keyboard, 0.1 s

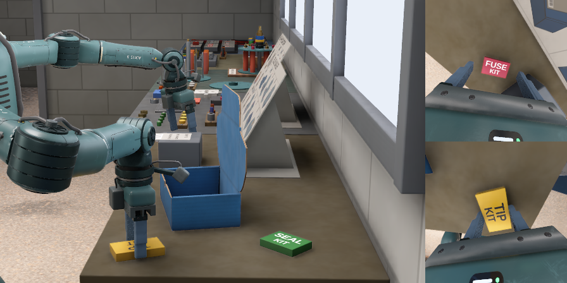R -142 488 1215, -1 100 1, 35 1 -94, 53. L -86 442 1988, 15 98 10, 56 0 -83, 95. Base. Camera 1305, 0 23 97, 100 0 0

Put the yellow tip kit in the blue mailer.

R> r4 w1 x2
